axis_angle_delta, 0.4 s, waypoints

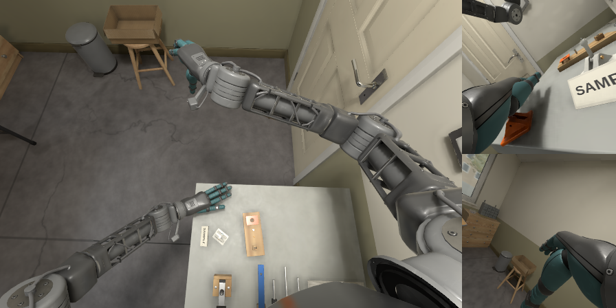R 662 -129 363, 53 17 -83, 84 -1 54, 96, tips 15 -12 123, 21 106 124, 4 106 125, -13 107 122. L 357 -25 -26, -1 -46 -89, 5 89 -46, 28, tips 57 -104 74, 26 -140 101, 4 -153 102, -17 -144 98. Base. Camera 209 -28 844, 31 -18 -93, -50 -87 0

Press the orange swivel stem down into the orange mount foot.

right position: -0.1 0.0 0.0; rotation: 0.53 0.85 -0.04 0.5
left position: -0.2 0.2 5.4; rotation: -0.38 0.84 0.38 0.4; gripper: 2.8; thumb: 0.0 0.0 0.0; index: 0.0 -0.3 -0.4; middle: 0.0 0.0 0.0; ring: 0.0 0.0 0.0
base: 0.0 0.0 0.0
